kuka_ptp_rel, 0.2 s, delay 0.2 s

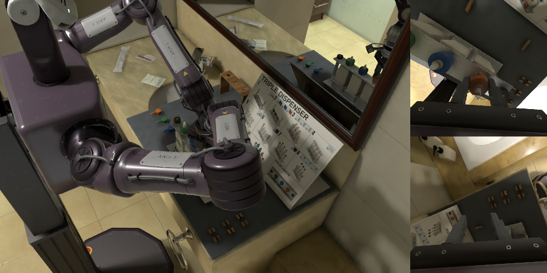R joints 127 50 -135 125 -70 -7 89, 439 -273 229, 24 -20 -95, -90 31 -29, 46. L joints 115 -8 -125 93 -50 22 39, 416 -74 179, 0 0 -100, 45 -89 0, 35. Torso joints 787. Base. Camera 31 -716 1080, 35 58 -73, 87 -50 1

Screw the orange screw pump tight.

R: PTP_REL {A1 -0.07, A2 0.04, A3 -0.06, A4 0.00, A5 0.07, A6 -0.11, A7 -0.03}
L: PTP_REL {A1 0.01, A2 -0.46, A3 -0.11, A4 -0.23, A5 -0.16, A6 0.07, A7 -23.67}
L: GRIP(26.6)
